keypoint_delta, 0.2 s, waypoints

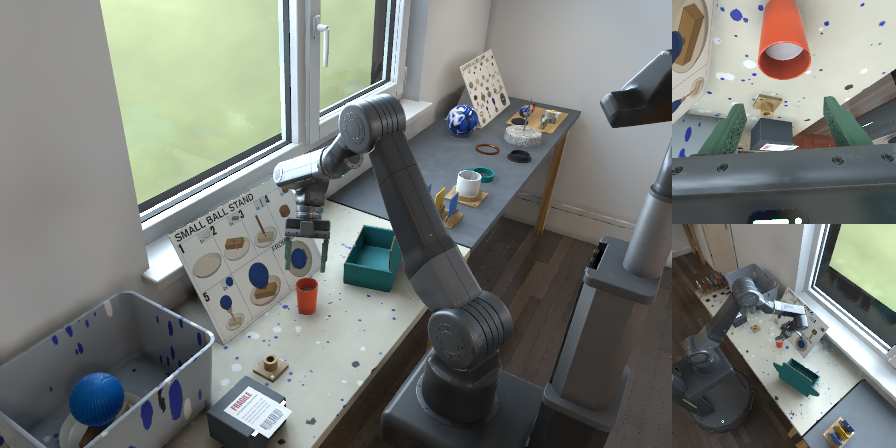R -57 832 1143, -5 83 -56, 100 1 -8, 78. Base. Camera 976, 1 52 85, 100 -2 0

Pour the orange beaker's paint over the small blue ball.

R503520504501498499501498499 B500500500
